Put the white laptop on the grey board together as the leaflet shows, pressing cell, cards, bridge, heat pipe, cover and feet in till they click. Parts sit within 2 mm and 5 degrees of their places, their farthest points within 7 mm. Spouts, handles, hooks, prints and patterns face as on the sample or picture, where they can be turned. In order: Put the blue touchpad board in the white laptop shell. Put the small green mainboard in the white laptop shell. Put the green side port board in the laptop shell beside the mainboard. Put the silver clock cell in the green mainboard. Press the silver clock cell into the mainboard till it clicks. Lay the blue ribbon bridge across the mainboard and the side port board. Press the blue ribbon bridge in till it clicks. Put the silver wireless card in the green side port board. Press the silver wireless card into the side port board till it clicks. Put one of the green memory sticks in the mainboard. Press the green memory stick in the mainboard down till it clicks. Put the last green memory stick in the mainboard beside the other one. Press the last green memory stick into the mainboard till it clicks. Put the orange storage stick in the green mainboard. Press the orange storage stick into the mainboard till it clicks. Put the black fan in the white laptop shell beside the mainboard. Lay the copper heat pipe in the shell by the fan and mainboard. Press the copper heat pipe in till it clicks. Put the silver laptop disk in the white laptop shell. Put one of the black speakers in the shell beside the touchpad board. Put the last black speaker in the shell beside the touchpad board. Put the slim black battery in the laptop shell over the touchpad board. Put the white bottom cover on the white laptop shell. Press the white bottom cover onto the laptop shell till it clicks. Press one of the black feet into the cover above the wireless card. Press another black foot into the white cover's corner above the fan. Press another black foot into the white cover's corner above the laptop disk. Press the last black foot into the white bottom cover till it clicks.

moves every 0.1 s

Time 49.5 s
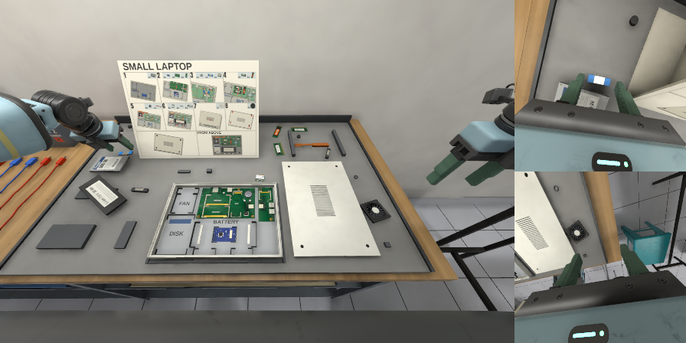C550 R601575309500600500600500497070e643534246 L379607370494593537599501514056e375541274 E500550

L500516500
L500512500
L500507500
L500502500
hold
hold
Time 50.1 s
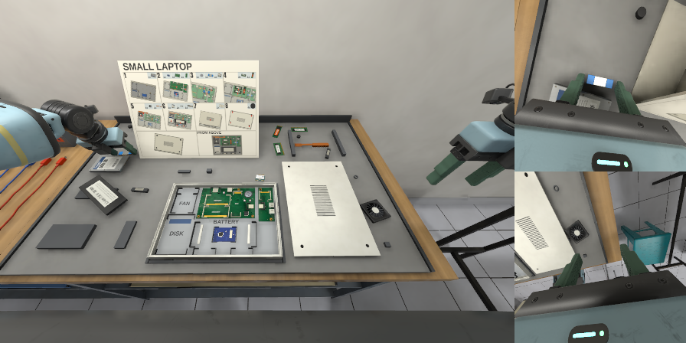C550 R601575309500600500600500497070e643534246 L379612370495593537599500514056e376543275 E500550

L500502500500500500487
hold
hold
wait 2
L499502499500500501496
hold
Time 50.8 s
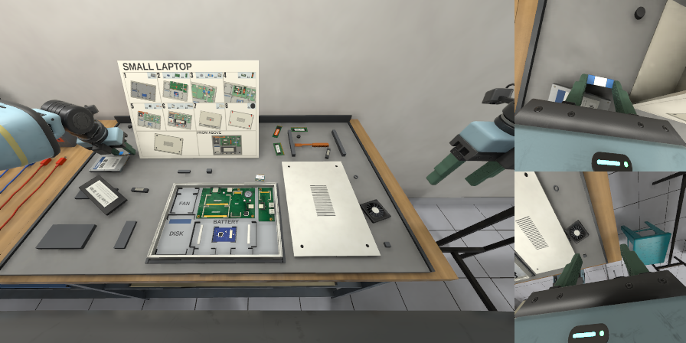C550 R601575309500600500600500497070e643534246 L380612370495593538599500514045e375543275 E500550

hold
L499493500
L499483499e499488500
L499472497e495485494
L501470491500501500500e491487490
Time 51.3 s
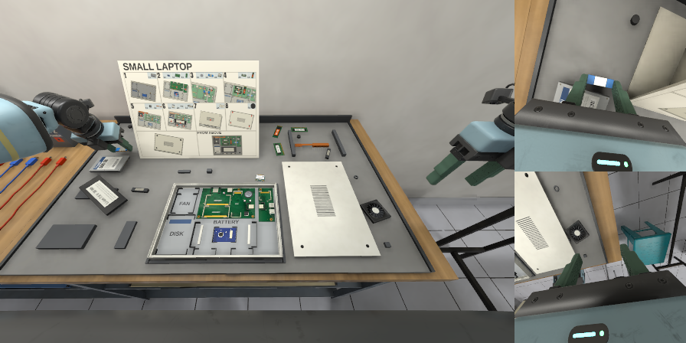C550 R601575309500600500600500497070e643534246 L379607369494593537599501514045e375539274 E500550

L506481479499502500500e485490480
L514493468500502500500
L530500462500502499500
L544500461500503499500
L553500464
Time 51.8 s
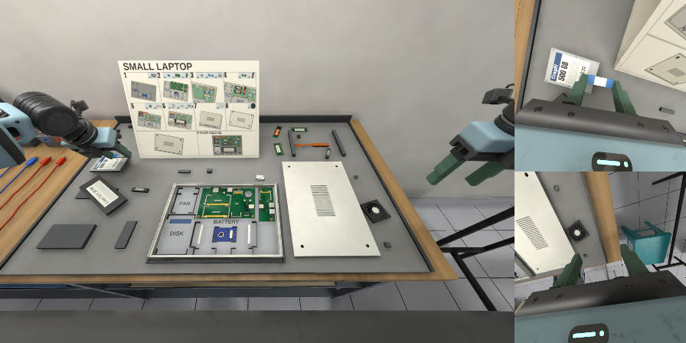C550 R601575309500600500600500497070e643534246 L392600353496592538600501510045e366536262 E500550

L557501469499502500500e500496500
L558501472499502500500e505495508
L560501474500502499500e509496514
L561501476e513497520
L561501477499501500500e520497527
